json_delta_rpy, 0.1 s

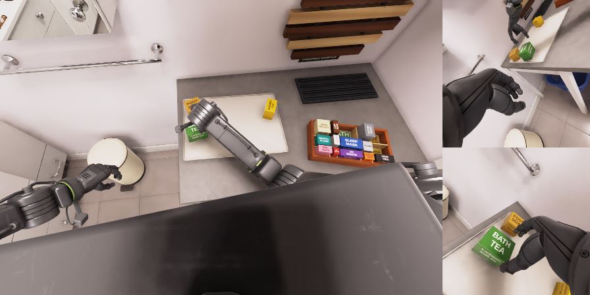R 498 -4 111, -1 -1 -100, 100 8 -1, 66, tips 12 0 105, 20 78 106, 6 79 105, -8 34 55, -18 33 50. L 323 285 140, 8 -6 -99, -78 61 -10, 12, tips 13 -26 105, 20 -52 105, 6 -51 105, -9 -34 56, -18 -33 50. Base. Head -12 66. Camera 111 -9 729, 40 -8 -91, -20 -98 0

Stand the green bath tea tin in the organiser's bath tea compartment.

{"right": {"position": {"x": 0.8, "y": 2.1, "z": -4.8}}}
